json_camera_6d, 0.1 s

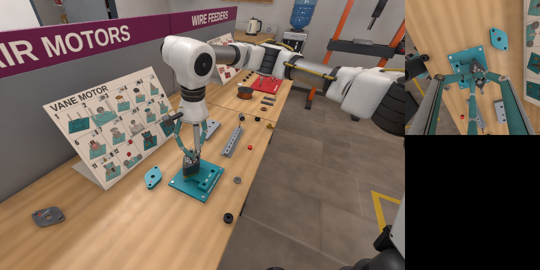R -30 63 591, -4 78 63, -28 -61 74, 1, tips 0 -6 199, 6 4 199, -6 4 199. Base. Camera 1377, 4 -79 -61
{"arm": {"position": [-0.030, 0.063, 0.591], "rotation": [-0.960, 0.148, -0.236, -0.277, -0.614, 0.739], "gripper": 0.001, "thumb": [0.000, -0.006, 0.199], "index": [0.006, 0.004, 0.199], "middle": [-0.006, 0.004, 0.199]}, "base": [0.000, 0.000, 0.000]}

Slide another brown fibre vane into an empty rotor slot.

{"arm": {"position": [-0.031, 0.066, 0.594], "rotation": [-0.960, 0.148, -0.236, -0.277, -0.614, 0.739], "gripper": 0.000, "thumb": [0.000, -0.002, 0.197], "index": [0.000, 0.002, 0.197], "middle": [0.000, 0.000, 0.197]}, "base": [0.000, 0.000, 0.000]}
